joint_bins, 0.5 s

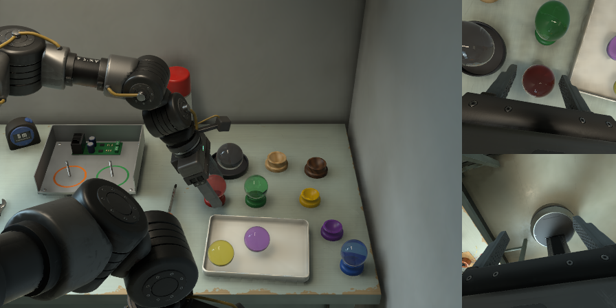R joints 136 -16 -131 87 -35 46 -161, 494 62 254, 0 0 -100, 0 -100 0, 110. L joints 71 77 -83 83 -52 -5 94, 531 621 36, 43 -1 -90, 0 -100 0, 73. Torso joints 677. Camera 575 -363 954, -1 77 -64, 100 1 -1

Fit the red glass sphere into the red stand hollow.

128 128 128 129 128 128 128 255 139 132 135 134 110 127 130 171 128
